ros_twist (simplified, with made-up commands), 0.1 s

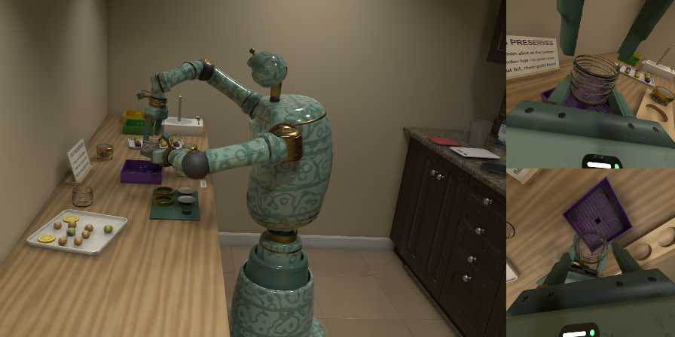R 539 -130 1066, 14 -5 -99, -41 -91 -1, 76. L 541 -131 997, 60 -79 -12, -80 -60 1, 63. Base. Camera 451 1760 1596, -16 -93 -32, -99 14 10

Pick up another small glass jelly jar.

right_twist: {linear: {x: 0.000, y: 0.000, z: 0.000}, angular: {x: 0.00, y: 0.00, z: 0.00}}
right_gripper: {position: 0.076}
left_twist: {linear: {x: 0.000, y: 0.000, z: 0.000}, angular: {x: 0.00, y: 0.00, z: 0.00}}
left_gripper: {position: 0.053}
cmd_vel: {linear: {x: 0.049, y: 0.168}, angular: {z: 0.38}}
